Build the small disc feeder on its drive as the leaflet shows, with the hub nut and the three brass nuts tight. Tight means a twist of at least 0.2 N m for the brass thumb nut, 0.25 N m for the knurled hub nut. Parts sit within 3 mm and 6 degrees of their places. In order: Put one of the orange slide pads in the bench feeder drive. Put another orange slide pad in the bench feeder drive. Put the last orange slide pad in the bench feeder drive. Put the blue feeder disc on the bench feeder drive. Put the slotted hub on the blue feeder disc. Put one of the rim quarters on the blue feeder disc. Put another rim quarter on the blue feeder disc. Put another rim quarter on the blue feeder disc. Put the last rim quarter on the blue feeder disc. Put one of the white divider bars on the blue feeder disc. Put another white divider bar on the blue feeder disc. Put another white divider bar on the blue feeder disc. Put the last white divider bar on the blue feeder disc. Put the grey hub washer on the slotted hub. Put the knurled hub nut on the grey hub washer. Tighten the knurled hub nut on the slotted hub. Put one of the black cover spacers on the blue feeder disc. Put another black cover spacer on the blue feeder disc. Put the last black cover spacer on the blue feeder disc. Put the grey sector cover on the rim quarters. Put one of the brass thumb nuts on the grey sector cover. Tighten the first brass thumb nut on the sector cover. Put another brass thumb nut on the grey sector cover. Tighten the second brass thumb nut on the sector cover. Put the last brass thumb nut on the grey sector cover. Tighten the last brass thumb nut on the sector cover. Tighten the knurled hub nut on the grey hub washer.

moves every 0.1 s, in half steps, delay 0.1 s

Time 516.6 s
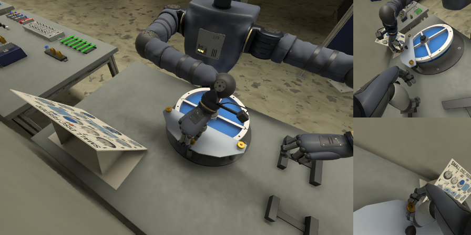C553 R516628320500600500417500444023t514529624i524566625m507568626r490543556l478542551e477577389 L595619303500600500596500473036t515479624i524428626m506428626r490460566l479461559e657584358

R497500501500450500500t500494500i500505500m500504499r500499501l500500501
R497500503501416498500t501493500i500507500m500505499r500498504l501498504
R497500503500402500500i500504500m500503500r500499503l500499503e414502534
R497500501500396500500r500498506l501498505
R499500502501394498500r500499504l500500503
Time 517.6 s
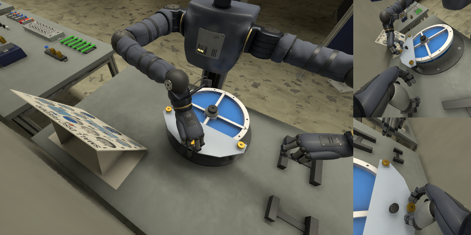C553 R516628320499600501557501418037t515521625i524573626m507572625r490541565l478540558e451584401 L595618303500600500596500473036t515479624i524428626m506428626r490460566l479461559e658584358

R499500497501414498500
R498500499498410499500
R500500500498410499500t500506500i500494500m500495500e564512463
R501500498500418500500t500512500i500488500m500488500
R501500498500428500500t500504499i500497499m500499500
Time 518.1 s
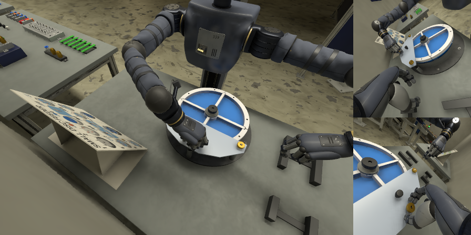C553 R515628320500600500600500490022t515528625i524565626m507565625r490541566l479540559e464589393 L595618303500600500596500473036t515479624i524428626m506428626r490460566l479461559e658583358

R500502500500436500500t500503500i500496500m500498500
R500498500500462500500t501506498i500496499m500497499
R500498500499494502500t501514497i499491498m499491498r500500497l500500498
R498500499499528504500t502522493i498489496m499490496e449504518
R497500501499556502500t502523493r500500497l501500497
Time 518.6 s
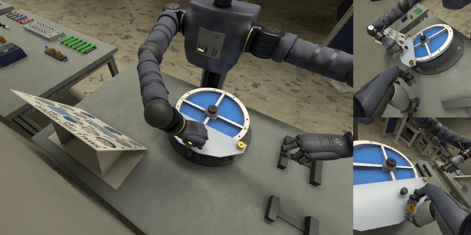C553 R516628320499600500600501499018t515529624i524561625m506563625r490541563l479540557e473587390 L595618303500600500596500473036t515479624i524428626m506428626r490460566l479461559e658584358

R497498501500570500500i498490497m500492497r500500497
R500498500498582499500l501501498e413492542
R499500502498590499500r500500497l500500498
R499500502498588499500l500500498
R499500502500584500500t503519493r500501497l500500498
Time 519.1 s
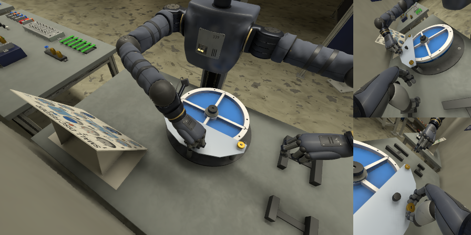C553 R516628320500600500571500430017t514531624i524562625m506564625r490541560l479540554e452584400 L595618303500600500596500473036t515479624i524428626m506428626r490460566l479461559e658584358

R499500502500582500500t503518494l500501498
R501500503500580500500r500501497l500501498e499472504
R501500503499580502500e511510491
R501500503499588502500r499501498l500501499
R501500503500598500500
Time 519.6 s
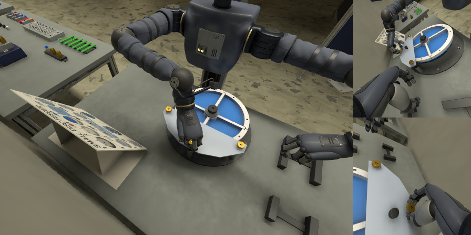C553 R516628320501600500510500401017t514531624i524562625m506564625r490542556l478541551e453579399 L595618303500600500596500473036t515479624i524428626m506428626r490460566l479461559e658584358

R501500503501602503500
R502500501501604503500t504515495i499490497r500501500
R502500501501606503500t502507499i499496499m500496499
R501498503501604503500t499500500i500501500m500501500r500499500
R501498503501574503500t499499500i499502500m500502500r500499500
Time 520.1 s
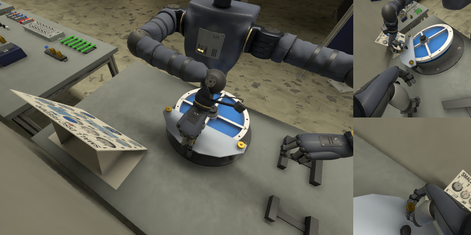C553 R516628319501600500425500434019t514530625i524563626m506565626r490543556l478542551e473578390 L595618303500600500596500473036t515479624i524428626m506428626r490460566l479461559e657584358

R501500503501530503500t500498500i500503500m500503500
R499500504502476501500t500496500i500503500m500503500e481492506
R497500503502430501500t501493500i500508500m500507500r500499502l500499501
R497500503500406500500t501494500r500499506l500500503
R497500501500398500500t501496500i500504500m500502500l500499504e413506537
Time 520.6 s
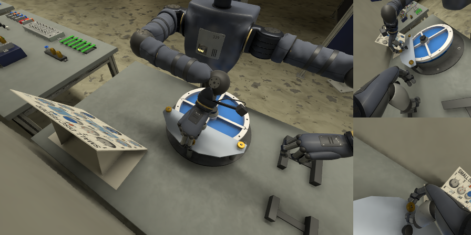C553 R516628320500600500455500410036t514523624i524573626m506574626r490541560l478541553e466578393 L595618303500600500596500473036t515479624i524428626m506428626r490460566l479461559e658584358

R497500501501396498500l501497504
R499500502501394498500r500500502l501498505
R497498501501400498500r500500502e449518531
R496498499499408497500r500500502e467512522
R499498497499412497500r500500502l500500501
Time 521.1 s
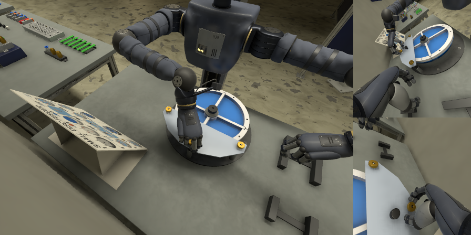C553 R516628320500600501536501407036t515522624i524573626m506573626r490541564l479539559e451581401 L595618303500600500596500473036t515479624i524428626m506428626r490460566l479461559e658584358

R499498497498414499500r500500502
R499498497500416500500e517528489
R499500497501414498500
R499500497501410498500t500501500i500498500m500498500
R500502500501412498500t500509500i500489500m500490500e569500465
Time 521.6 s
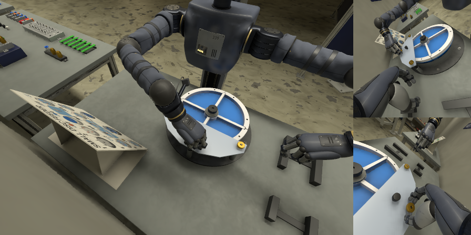C553 R515628320500600501595500470034t515522624i524571626m506571626r490541566l478539559e458589396 L595618303500600500596500473036t515479624i524428626m506428626r490460566l479461559e657584358

R500500500498422499500t501503499i499497499m500498499e576472463 Le500498500
R499498497497430501500t501511498i499494498m500495498r500500499l501500499
R500498500499448502500t500504500i500495500m500494500r500499500l501500500
R502498501500474500500t500497501i500497501m500496501
Rt500499500i500501500m500501500r500500501l500500501
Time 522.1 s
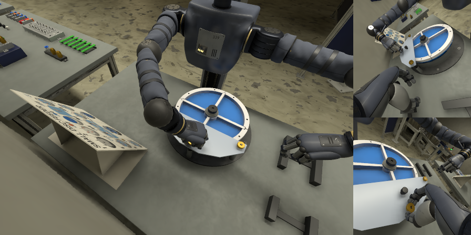C553 R516628319500600500599500515022t515526625i524563626m506563626r490540566l479539559e477585389 L595618303500600500596500473036t515479624i524428626m506428626r490460566l479461559e657584358

Rt500510497i499499499m500499498r500500499l500500499
Rt501518495i499494498m500494497r500500497l500500497
Rt502521493i499492497m499491496
R500500500500506500500t502519494i499492497r500500497l501501497
R500500500499528502500t502516496i499493498m500492498r500500497e448498516 Le500500500
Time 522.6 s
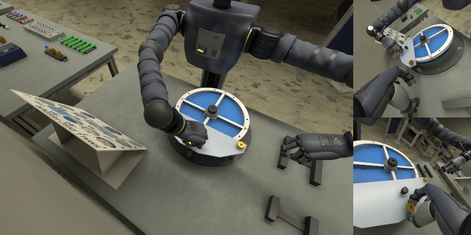C553 R515628319500600500599500513018t515530624i523563625m506563624r490540563l479539556e477585389 L595618303500600500596500473036t515479624i524428626m506428626r490460566l479461559e657584358

R500500500499552502500t501514496m500494498l501501498
R499500502500566500500t500513497i499494499r500500497l500500498
R499500502501578498500l500500498e416488541
R499500502498588499500t502516495i499493498m500493497r500501497l500500498e427456540
R501500503498588499500t502518494i499492497m500492497l500501498
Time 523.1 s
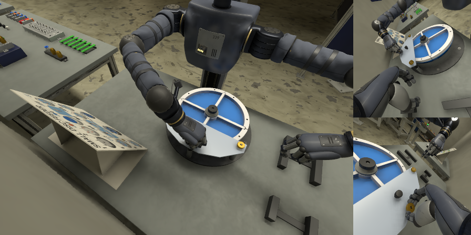C553 R515628320499600500587501452018t515530624i523563625m506563625r490540558l479540553e455581398 L595618303500600500596500473036t515479624i524428626m506428626r490460566l479461559e658584358

R501500503499582497500t502520494i499491497m500491497
R501502503501578498500r500501499l500501499e496424518
R499500502500576500500t504519494l500501499
R501500503501576503500m499489496r499501499
R501502503502578501500e531470490
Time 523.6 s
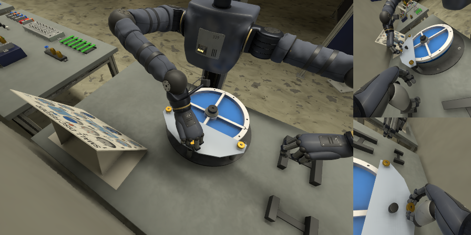C553 R516628320500600500533500406017t514531624i524563625m506564625r490542557l478542551e455562402 L595618303500600500596500473036t515479624i524428626m506428626r490460566l479461559e658584358

R502502501500588500500e531508479
R502502501499596502500r500501499e547516468
R502500501501602503500e559534459
R503500499501604503500t502512496i498493498m500492497r500501500e563566454
R502500501501606503500t500504499i499498499m500498499r500500501e578572453
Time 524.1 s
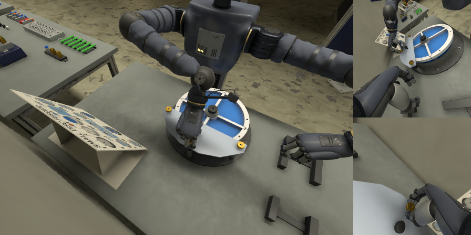C553 R516628320501600500440500420018t515531624i524563625m506564625r490543556l478542551e467569394 L595618303500600500596500473036t515479624i524428626m506428626r490460566l479461559e657584358

R502500501501596503500t500499500i500501500m500501500r500499500
R503500503501556503500t500498500i501502500m500503500
R501500503501508503500t500497500i500503500m500503500
R499502504502456501500t500496500i500504500m500504500r500500501l500500501
R497502503502418501500t500494500i500507500m500506500r500500503l500499503e424520522
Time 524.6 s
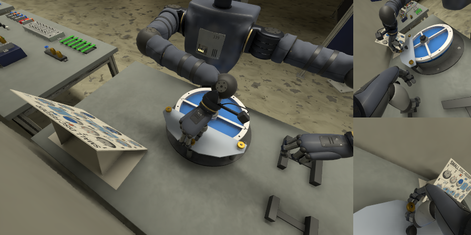C553 R517628320500600500426500433026t515527624i524567625m506569625r490542556l478542551e474575390 L595618303500600500596500473036t515479624i524428626m506428626r490460566l479461559e657584358

R495498502500402500500t500495500i500505500r500499503
R497500501501398498500m501502500r500499506l501498505
R499498502501396498500t500498500r500500504l500500504
R497500501501398498500r500500503e439524534
R496500499498404499500r500500502l500500502
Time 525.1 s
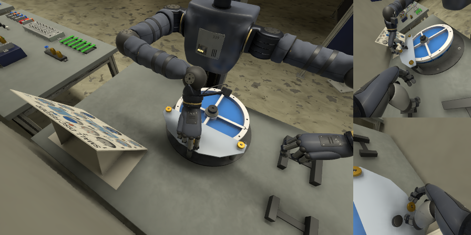C553 R516628320499600501519501402036t515522624i524572625m507573625r490541563l478541557e453581399 L595618303500600500596500473036t515479624i524428626m506428626r490460566l479461559e658584358

R496498499499410497500r500500502
R498500499501414498500r500500502
R499500497501414498500r500500502l501500501
R499500497500412500500
R499500497500408500500
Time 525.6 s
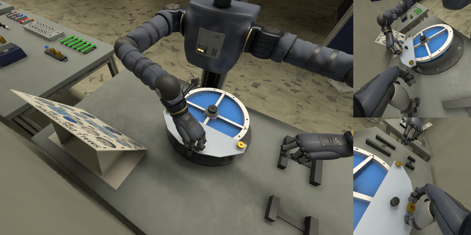C553 R515628320499600500585501447036t515521624i524572625m507573625r490541566l479540559e454590399 L595618303500600500596500473036t515479624i524428626m506428626r490460566l479461559e658584358

R500500500501408498500t500504500i500496500m500495500l500499501e566500462
R500500500499418497500t500511500i500489500m500488500
R499498497498428499500t500511500i500489500
R501500498499436502500t501505499i499498499m500497499r500500499
R500500500499462502500t501511496i499498498m499496497r500500497l501500498
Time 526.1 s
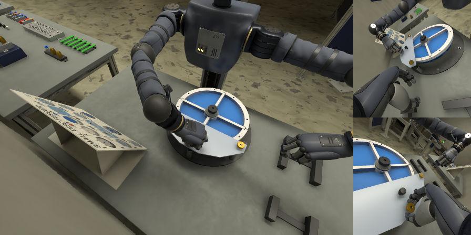C553 R515628319500600500600500508021t516528625i524564625m507564626r490541566l478539560e475588389 L595618303500600500596500473036t515479624i524428626m506428626r490460566l479461559e658584358

R500500500499494502500t500519493i498494497m499493495
R498498499499530502500i499493498m499493497r500500497l501500497e450506515
R500498500500556500500t499519494i499493498m500492497r500500497
R499498502498570499500r500500497l501500497e403506540
R500498500498582499500t499515496i499494499m500493498r500500497
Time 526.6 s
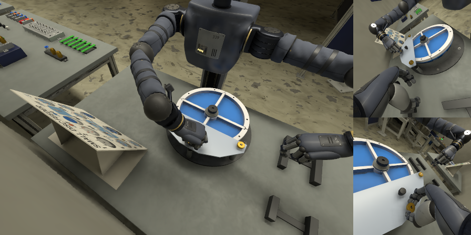C553 R515628320500600500598500479018t516531623i524563624m506564624r490540561l479539556e463589394 L595618303500600500596500473036t515479624i524428626m506428626r490460566l479461559e657584358

R500500500500590500500t500514496i499495499r500500497l500500498
R500500500500588500500t500516495i499494498m500492497l500500498
R500500500498584499500t501518494i499493498m500491497r500501497l500501498e467454522
R500500500498582499500
R499500502500582500500l500501499e499476502
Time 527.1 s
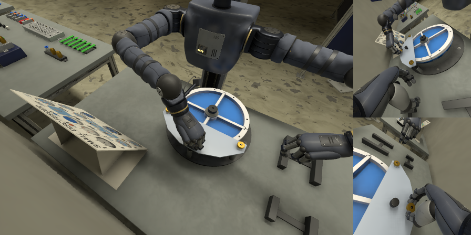C553 R516628320500600500547500412018t515531624i524563624m507565625r490541557l479540552e450580401 L595618303500600500596500473036t515479624i524428626m506428626r490460566l479461559e658584358

R499500502500584500500m499490496r499501499l500501499e511514491
R500500500500592500500e528516480
R500500500501600498500
R500500500500604500500t501515495m500490496r500502499l500501499
R500500500502604501500t500513496i499494498m500492497r500501499
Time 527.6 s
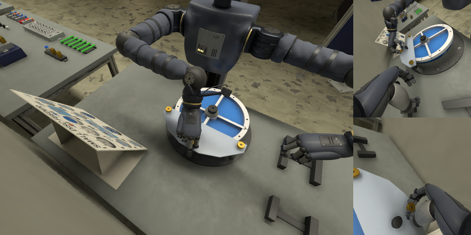C553 R516628320500600500461500408018t515531624i524563625m506565625r490543556l478542551e460580395 L595618303500600500596500473036t515479624i524428626m506428626r490460566l479461559e658584358

R500500500502604501500t500505499i499498500m500497499e592488460
R499498502500602500500t500499500i500501500m500501500r500499501l500499501
R501498504499568502500t500499500i500502500m500502500r500499501
R501500504501528503500t500498500i500503500m500503500
Rt500496500i500503500m499503500
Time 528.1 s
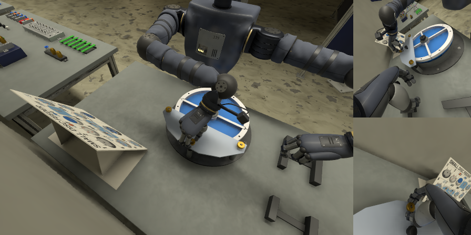C553 R516628320500600500416500446023t515529624i524566625m506568625r490542557l478541552e478580389 L595619303500600500596500473036t515479624i524428626m506428626r490460566l479461559e657584358

R499500502t500493500i500506500m500505500r500499502l501500502
Ri500506500m500503500r500499506l501499503
Rt500496500i500503500
R500500500500494500500l500499505
R498500499501460498500r500500502
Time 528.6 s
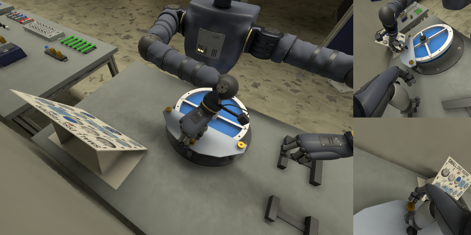C553 R516628320500600500419500442035t515522624i524572625m506572625r490541562l478539557e478580389 L595618303500600500596500473036t515479624i524428626m506428626r490460566l479461559e657584358

R497500501501422498500r500500502l500500504e423494526
R497500503500402500500r500500502
R497498503498396499500r500500502l501500501
R499498502499394497500e420514540
R500500500501396498500
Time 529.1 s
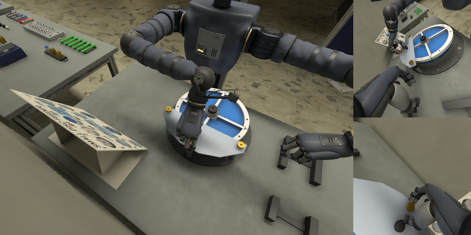C553 R516628320500600501487501401035t515522624i524572625m506572625r490541565l479539560e457581397 L595618303500600500596500473036t515479624i524428626m506428626r490460566l479461559e657584358

R498500499501402498500r500500501e457512527
R498498499499408497500 Le502500501
R498498499499412497500
R498498499499414497500
R498502499501412498500e522530486
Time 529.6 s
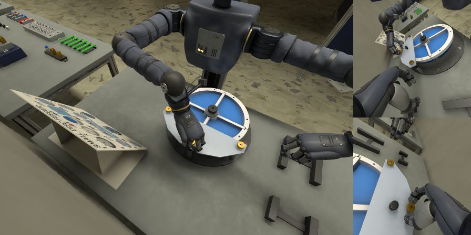C553 R515628320500600501566501425035t515522624i524572625m506572625r490541566l479539560e451587400 L595618303500600500596500473036t515479624i524428626m506428626r490460566l479461559e657584358

R499500497500408500500
R501500498498408499500t500502501i500498501m500496500
R503500499498416499500t500511501i500489501m500488500e573498462
R501500498500426500500t500511500i500488500
R499498497500434500500t501507499i499495499m500496499r500500499
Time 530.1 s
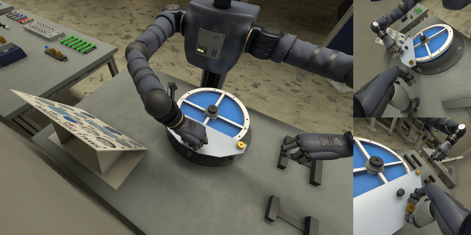C553 R515628319500600500600500494020t515529625i524564626m506564626r490541566l479539560e468588392 L595618303500600500596500473036t515479624i524428626m506428626r490460566l479461559e657584358

R500498500500456500500t501513496i499495498m500494497r500500497l500500498
R499498502499486502500t501520493i498492497m500491496
R497500501499522502500t500521493m500491496r500500497l501500497
R499500502499552502500t500522492i499491497m500490496r500500497
R499498502500568500500t500516495i499494498m500492497r500500497l501500498e409508536
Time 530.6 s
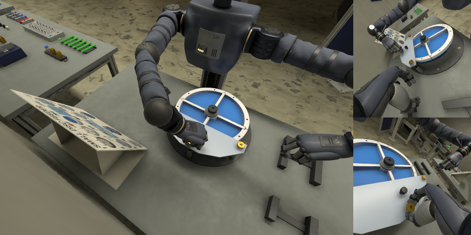C553 R515628319499600500600501495017t515530624i524562625m507563625r490540562l479539556e469589391 L595618303500600500596500473036t515479624i524428626m506428626r490460566l479461559e657584358

R499498502498580499500t501515496r500500497l500500498
R499500502498588499500t503518495i498493498m499490496r500500497l500500498
R499500502498588499500t503520494i499492498m499489496l500500498
R499500502500584500500t504521493r500501498l500501498e464456524
R501500503500582500500t503520493m499488495l500501498
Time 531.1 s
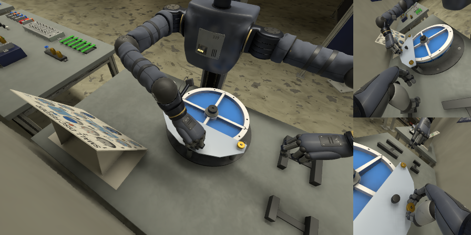C553 R516628320500600500568500427017t514531624i524562625m506564626r490540558l479540553e451583400 L595618303500600500596500473036t515479624i524428626m506428626r490460566l479461559e657584358

R501500503500582500500t503518494r499501498e496466505
R501500503500582500500m500489495r499501499l500501499e508506494
R501500503499590502500t504516495i498493498l500501499e526518481
R501500503499598502500r500502499
R502500501499604502500
